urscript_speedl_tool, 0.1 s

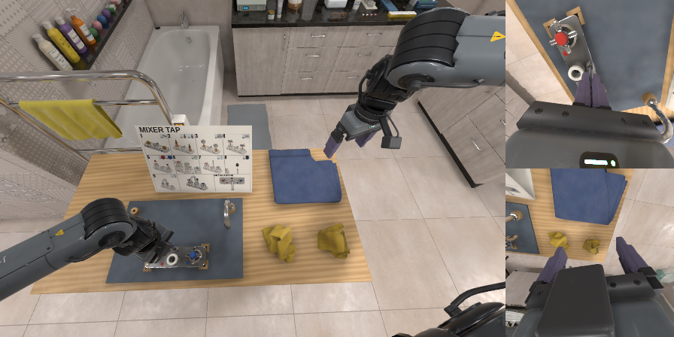R 256 432 310, 0 100 0, 94 0 35, 94. L -277 665 80, 0 100 0, 47 0 88, 7. Base. Camera 1636, 0 87 49, 100 0 0

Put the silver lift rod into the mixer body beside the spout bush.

speedl(in_tool([0.000, 0.000, 0.000, 0.00, 0.00, 0.00]), a=5) # right
rq_move(0) # right
speedl(in_tool([-0.001, -0.003, 0.026, 0.00, 0.00, 0.00]), a=5) # left
rq_move(255) # left
set_base([0.000, 0.000, 0.00])
